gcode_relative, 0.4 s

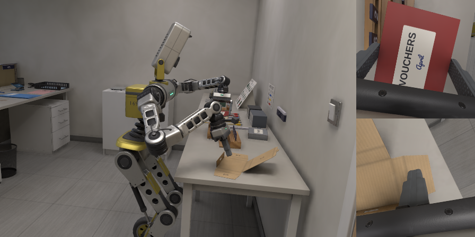R 444 -323 904, 41 -9 -91, -21 -98 0, 0. L 372 286 956, -2 -42 -91, -100 5 0, 108. Base. Camera 435 -1577 1337, -17 96 -23, 98 19 5

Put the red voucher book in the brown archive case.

T2 G91 G1 X20.0 Y-94.3 Z0.3 A0.0 B0.0 C-1.7 S98.0
